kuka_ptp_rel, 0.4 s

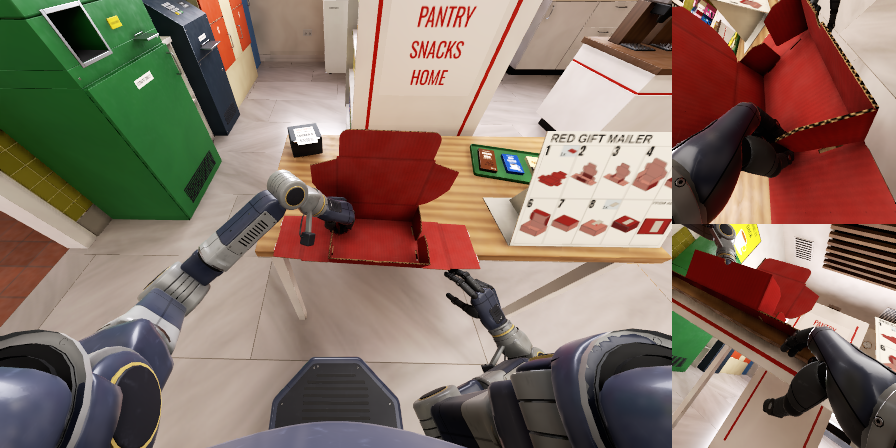R joints 94 2 -24 66 97 -105 -111, 363 -332 724, 77 47 -44, 38 23 90, 75, tips 15 2 124, 23 92 125, 6 92 125, -10 40 66, -22 39 60. L joints 24 49 -64 91 58 -72 -36, 494 -10 817, 20 2 -98, -16 99 -1, 0, tips 14 -38 124, 20 -51 124, 4 -51 125, -12 -52 121, -28 -51 109. Torso joints 490. Base. Head 0 52. Camera 105 -1 1344, 62 0 -79, 0 -100 0

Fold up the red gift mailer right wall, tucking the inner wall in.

R: PTP_REL {A1 -0.41, A2 0.13, A3 -0.32, A4 -0.15, A5 0.31, A6 0.65, A7 -0.11}
